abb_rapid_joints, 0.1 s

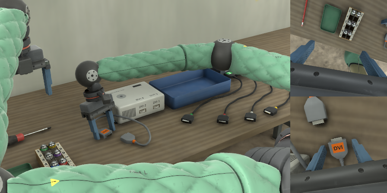R joints 91 -1 -89 76 103 -97 -113, 717 275 15, -24 -5 -97, -19 98 0, 62. L joints 153 73 -132 107 111 -104 30, 620 542 275, 0 0 -100, 0 -100 0, 110. Torso joints 454. Camera -217 787 682, 72 -53 -45, -60 -80 -3
T_ROB_R: MoveAbsJ [90.8,-0.8,-88.6,76.2,103.1,-96.9,-113.2], vmax, fine, tool0;
T_ROB_R: g_MoveTo 61.7;
T_ROB_L: MoveAbsJ [153.2,72.6,-132.0,107.1,110.8,-103.6,30.5], vmax, fine, tool0;
T_ROB_L: g_MoveTo 110.0;
Set_torso [453.6];

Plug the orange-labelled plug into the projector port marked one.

T_ROB_R: MoveAbsJ [90.8,-0.8,-88.6,76.3,103.2,-97.0,-113.2], vmax, fine, tool0;
T_ROB_R: g_MoveTo 21.6;
